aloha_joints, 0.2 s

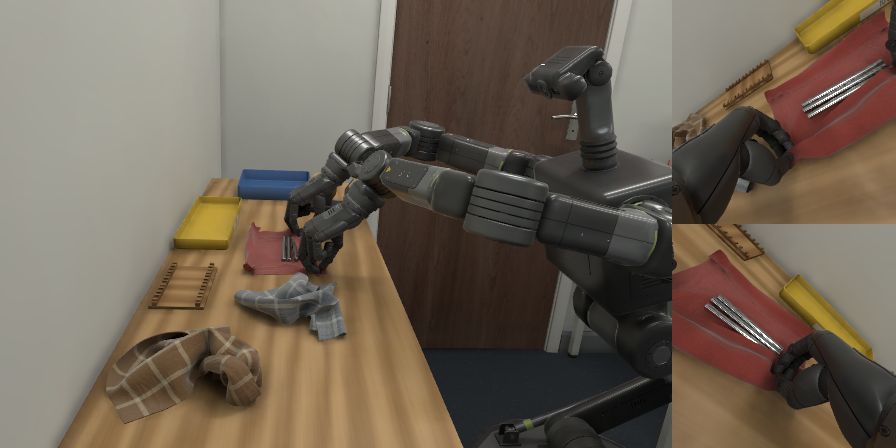R joints 119 44 -96 93 -110 64 -131, 665 -191 814, 2 1 -100, 99 11 2, 0, tips 16 43 121, 23 58 124, 6 57 123, -10 40 60, -21 40 54. L joints 123 16 -100 89 67 -75 85, 640 3 814, 2 -5 -100, -99 -11 -2, 0, tips 16 -42 121, 23 -57 124, 5 -56 123, -10 -40 62, -21 -39 56. Torso joints 99. Base. Camera 710 984 1231, -9 -94 -32, -100 8 6
[2.141, 0.284, -1.750, 1.547, 1.164, -1.306, 1.480, 0.00, 0.016, -0.042, 0.121, 0.023, -0.057, 0.124, 0.005, -0.056, 0.123, -0.010, -0.040, 0.062, -0.021, -0.039, 0.056, 2.075, 0.761, -1.673, 1.630, -1.921, 1.119, -2.278, 0.00, 0.016, 0.043, 0.121, 0.023, 0.058, 0.124, 0.006, 0.057, 0.123, -0.010, 0.040, 0.060, -0.021, 0.040, 0.054, 0.099, 0.000, 0.000, 0.000]

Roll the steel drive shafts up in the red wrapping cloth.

[2.141, 0.284, -1.751, 1.549, 1.164, -1.307, 1.481, 0.00, 0.017, -0.050, 0.118, 0.022, -0.051, 0.123, 0.005, -0.051, 0.121, -0.010, -0.040, 0.060, -0.020, -0.040, 0.055, 2.073, 0.761, -1.675, 1.629, -1.921, 1.119, -2.277, 0.00, 0.016, 0.048, 0.120, 0.023, 0.053, 0.123, 0.006, 0.054, 0.122, -0.010, 0.041, 0.058, -0.021, 0.041, 0.052, 0.099, 0.000, 0.000, 0.000]
